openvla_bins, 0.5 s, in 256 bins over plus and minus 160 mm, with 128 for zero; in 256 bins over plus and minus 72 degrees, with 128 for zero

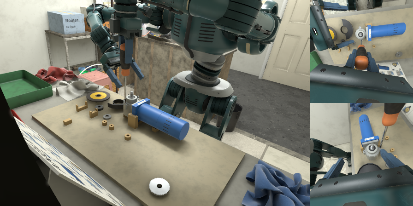R -92 -86 786, 56 82 -9, -61 33 -72, 110. L -92 -142 658, -7 88 47, 54 43 -72, 29. Base. Camera 438, 7 -88 -47

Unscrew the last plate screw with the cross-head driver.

128 128 128 128 128 128 254 128 129 129 135 42 82 0 128 128 128
